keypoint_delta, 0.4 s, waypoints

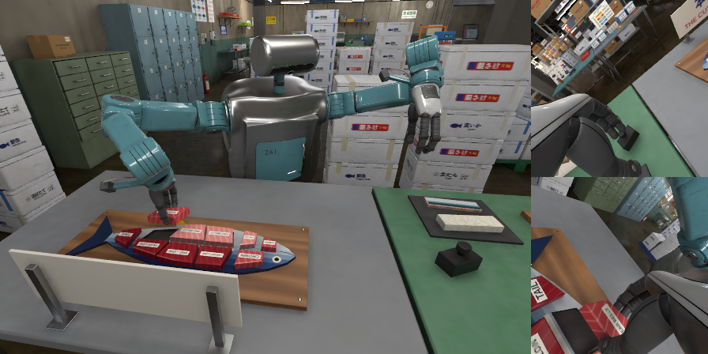R -258 407 571, 1 100 0, -13 0 99, 39, tips 15 17 124, 21 71 125, 4 70 126. L 367 250 625, 0 100 -1, 5 1 100, 45, tips 15 -16 124, 21 -77 126, 4 -77 126. Base. Camera 492, -1 48 88, 100 2 0

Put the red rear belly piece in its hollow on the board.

R480517487492499514501499484t500507499i500496500m500496499 L500499500t500500500i500500500m500500500 B500500500
